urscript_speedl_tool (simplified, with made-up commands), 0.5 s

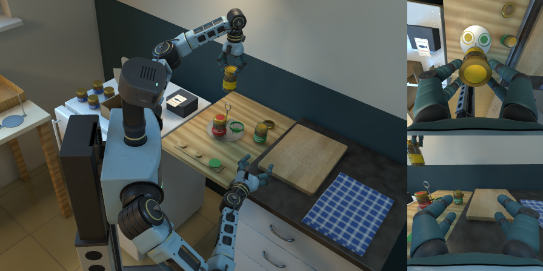R 253 995 1028, 51 0 86, 86 0 -51, 75, tips 19 -45 131, 19 46 131, -19 46 131, -19 -46 131. L 158 832 1436, 0 100 -1, 84 -1 -54, 43, tips 19 29 130, 19 -29 131, -19 -29 131, -19 29 131. Base. Camera 1158, 3 64 77, 100 -5 0

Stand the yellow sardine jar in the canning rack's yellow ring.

right: speedl(in_tool([0.000, 0.000, 0.000, 0.00, 0.00, 0.00]), a=5)
right: rq_move(84)
right: set_thumb([0.000, 0.000, 0.000])
right: set_index([0.000, 0.000, 0.000])
right: set_middle([0.000, 0.000, 0.000])
right: set_ring([0.000, 0.000, 0.000])
left: speedl(in_tool([0.036, -0.034, 0.207, 0.00, 0.00, -0.98]), a=5)
left: rq_move(193)
left: set_thumb([0.000, 0.000, 0.000])
left: set_index([0.000, 0.000, 0.000])
left: set_middle([0.000, 0.000, 0.000])
left: set_ring([0.000, 0.000, 0.000])
set_base([0.000, 0.000, 0.000])
